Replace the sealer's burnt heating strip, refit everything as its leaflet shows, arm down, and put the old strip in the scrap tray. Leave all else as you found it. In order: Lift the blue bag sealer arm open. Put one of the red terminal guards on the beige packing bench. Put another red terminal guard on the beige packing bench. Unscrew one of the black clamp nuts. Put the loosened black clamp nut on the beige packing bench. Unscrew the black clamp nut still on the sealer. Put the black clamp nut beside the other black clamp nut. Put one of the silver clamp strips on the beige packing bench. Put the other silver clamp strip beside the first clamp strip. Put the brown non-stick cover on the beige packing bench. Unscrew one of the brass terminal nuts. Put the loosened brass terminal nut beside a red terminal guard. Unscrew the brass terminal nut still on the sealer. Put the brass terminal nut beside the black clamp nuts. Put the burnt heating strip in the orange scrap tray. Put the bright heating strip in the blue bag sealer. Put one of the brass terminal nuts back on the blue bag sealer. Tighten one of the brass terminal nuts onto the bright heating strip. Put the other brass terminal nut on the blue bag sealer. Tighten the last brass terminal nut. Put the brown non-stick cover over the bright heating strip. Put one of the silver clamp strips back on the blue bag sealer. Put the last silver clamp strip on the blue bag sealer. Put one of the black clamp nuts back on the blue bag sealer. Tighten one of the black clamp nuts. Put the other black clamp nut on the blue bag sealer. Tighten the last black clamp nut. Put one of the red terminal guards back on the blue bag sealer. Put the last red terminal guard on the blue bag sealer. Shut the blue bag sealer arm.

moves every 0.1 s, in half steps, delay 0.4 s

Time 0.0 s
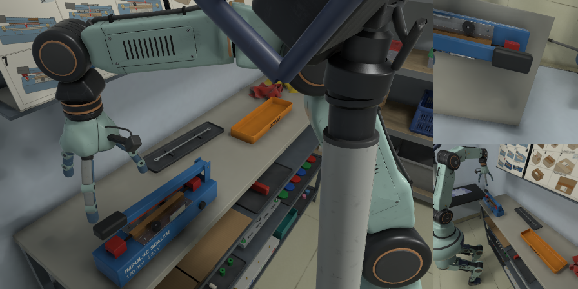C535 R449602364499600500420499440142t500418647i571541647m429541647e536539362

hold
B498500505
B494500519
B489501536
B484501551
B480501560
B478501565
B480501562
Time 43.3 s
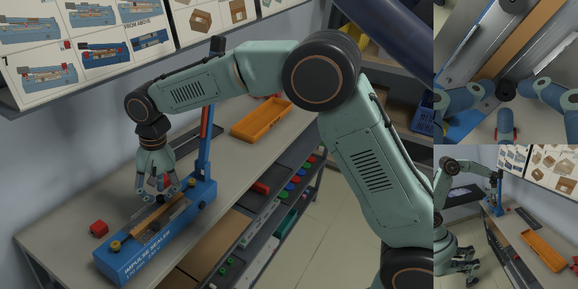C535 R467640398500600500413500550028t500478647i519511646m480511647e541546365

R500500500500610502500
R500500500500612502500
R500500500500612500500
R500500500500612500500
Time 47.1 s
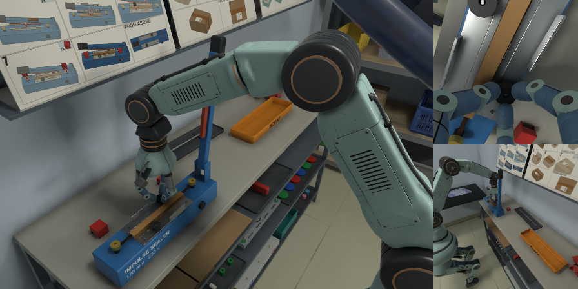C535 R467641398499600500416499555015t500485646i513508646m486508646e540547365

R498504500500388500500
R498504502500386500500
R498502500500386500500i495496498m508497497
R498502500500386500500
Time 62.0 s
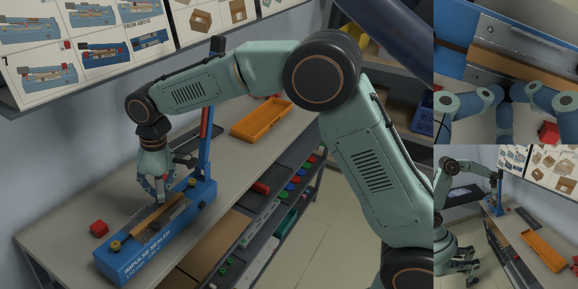C535 R467640398500600501438501421009t500489644i512506645m488505645e541546365

R500506500500396500500
R500506500500434500500
R500506500500474500500
hold
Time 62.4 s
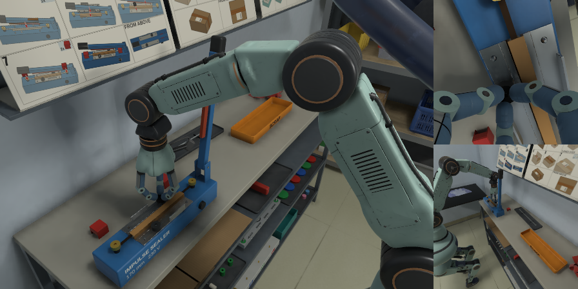C535 R467640398499600501517501402009t500489644i512506645m488505645e541546365

hold
R500504500i487492492m515493491
R500502500t500504497i491495495m510496494
R500500500t500495500i500500499m501501499
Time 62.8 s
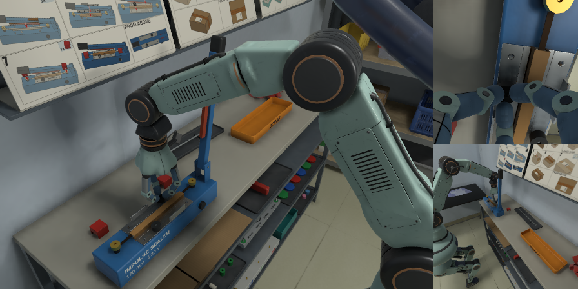C535 R467640398499600501555501416009t500489644i512506645m488505645e541546365

R500498500500508500500t500489502i507504502m494505502
R500498500500548500500t500488503i508505502m492506502
R500500500500590500500t500492502
R500500500500608500500m496503501
R500500500500612500500m499501500
R500500500500612500500
R500500500500614500500
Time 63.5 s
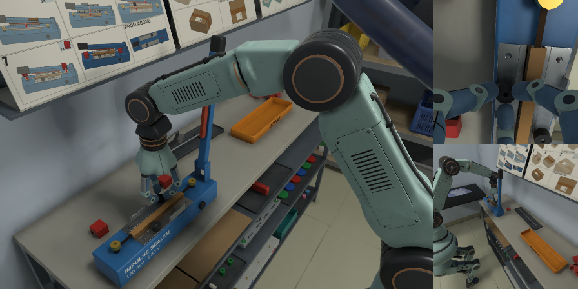C535 R467640398499600501541501409021t500481646i516509646m485509646e541546365

R500500500500614500500
R500500500500612500500
R500500500500612500500
R500500502500614500500
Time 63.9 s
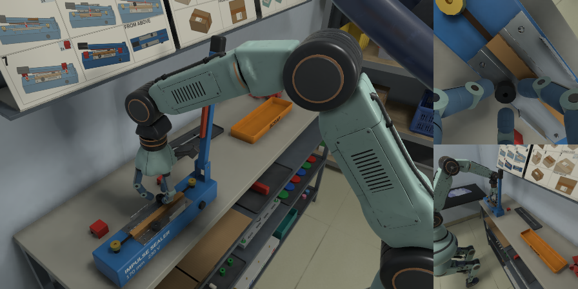C535 R467640398499600501460500408029t500478646i519511646m481511647e541546365

R500500502500612500500
R500500500500612500500
R500500500500614500500
R500500500500614500500
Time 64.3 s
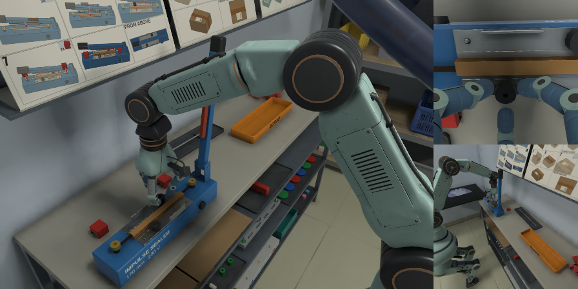C535 R467640398499600501405500470029t500478646i519511646m481511646e541546365

R500500500500614500500
R500500500500612500500
R500500500500614500500
R500500500500614500500
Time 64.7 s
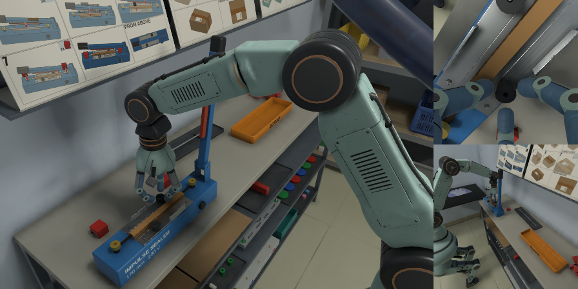C535 R467640398500600501415499552029t500478646i519511646m481511646e541546365

R500500500502612500500
R500500500502612500500
R500500498500614500500
R500500500500614502500
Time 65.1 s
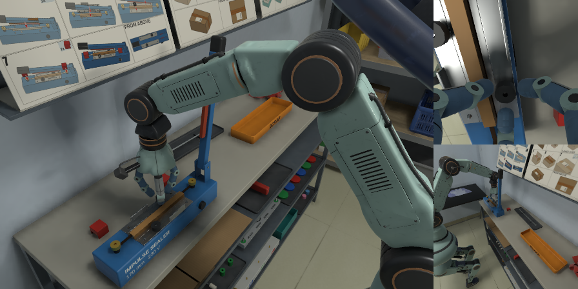C535 R467640399500600500484500599029t500478646i519511646m481511646e541546365

R500500500502614500500
R500500500500604500500
R500500500500566500500
hold
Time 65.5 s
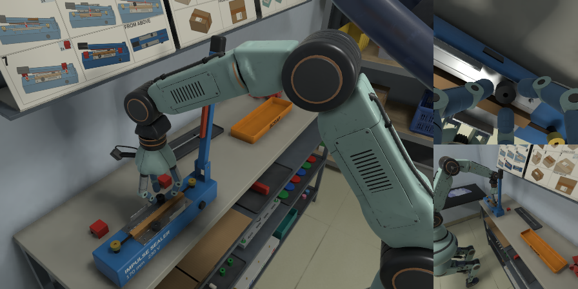C535 R467640398500600500564500577029t500478646i519511646m481511646e541546365

hold
hold
R500504500500502500500t500504500i496498500m504498500
R500508500500504500500
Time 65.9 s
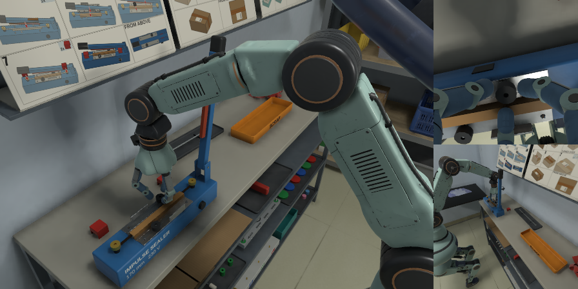C535 R467640399500600500599500517029t500478646i519511646m481511646e541546365

Rt500504500i496498500m504498500
Rt500504500i496498500m504497500
Rt500501500i498499499m502498499
R500500500500492500500t500506498i492495496m508495496
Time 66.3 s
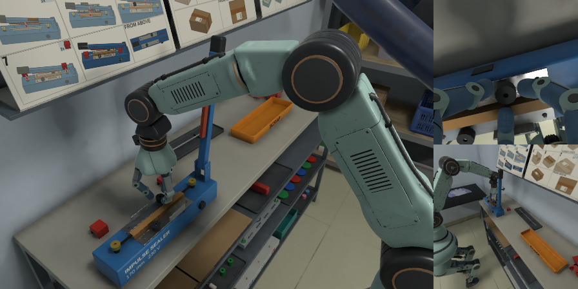C535 R467641398500600500599500515026t500479646i518510647m482510647e541546365

R500500500500452500500t500511494i485491491m515492491
R500500500500412500500t500514493i482490489m518490489
R500500500500394500500
R500500500500390500500t500509496i487492493m513493493
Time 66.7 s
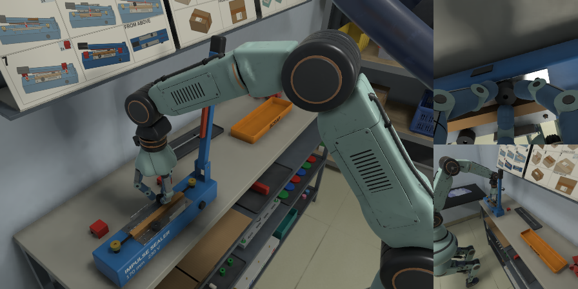C535 R467641398500600500599500515019t500482647i516509647m485509647e540546365

R500504500500386500500t500504498i494496497m507497497
R498504500498388500500t500502499m508496496
R500504498498388500500t500503498i492495495
R500506498500386500500t500504498i491495495m510495495
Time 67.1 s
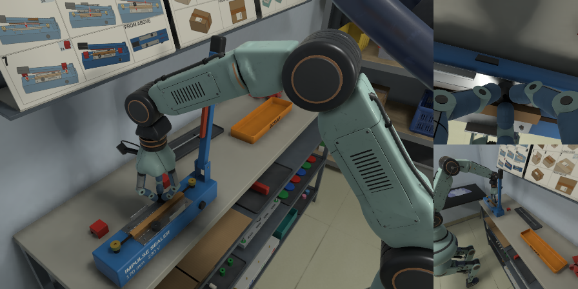C535 R467641399499600501570500572009t500488644i511506644m489506644e541546365

R500506498500388498500t500505497i490494494m511495494
R500504498500390498500t500506497i489494493m512494493
R500506500498388500500t500507497i488493493m513494493
R502504500498386500500t500508496i487492492m514493492
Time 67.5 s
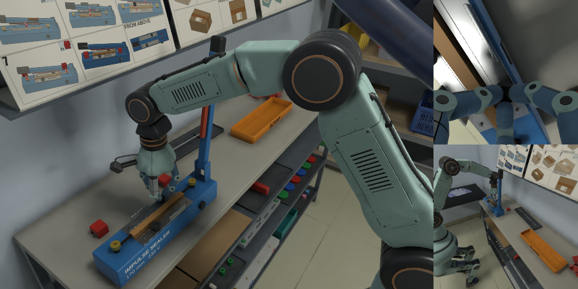C535 R467640399499600501492499600009t500488644i511506644m488506644e541546365

R502504500500388498500
R502506500500388498500
R502506500500388500500
R502506500500388500500
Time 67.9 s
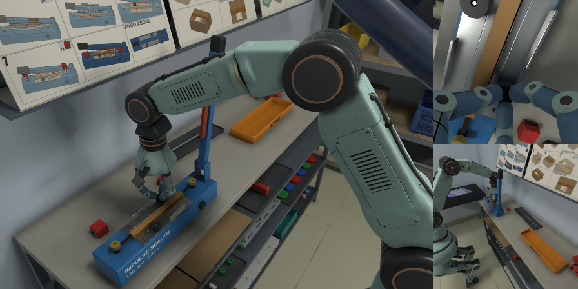C535 R467640399499600500420499560009t500488644i511506644m489505644e541546365

R502506502500386498500
R502506502500388498500
R500506502500390498500
R500506502500388500500
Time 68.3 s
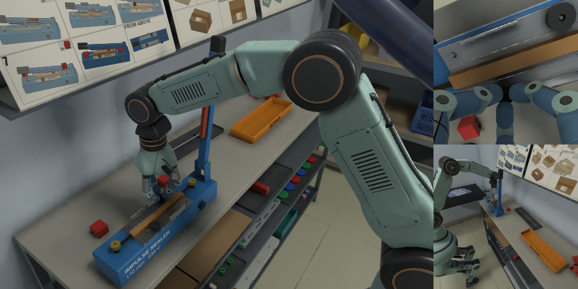C535 R467640398499600501402499480009t500488644i511506644m489506644e541546365

R500506502500388500500
R500506502500388500500
R500506502500388500500
R500506502500390500500
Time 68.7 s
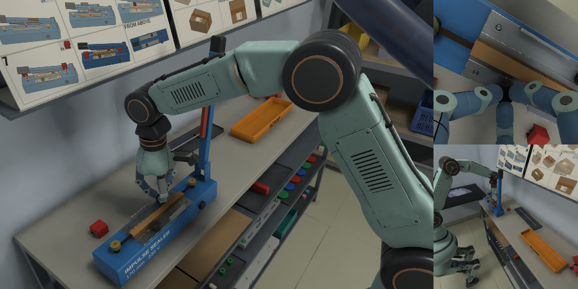C535 R467640398499600501450500413009t500488644i511506644m489505644e541546365

R500506502500388500500
R498506502500394500500
R498506502502436500500
R498506502502478500500
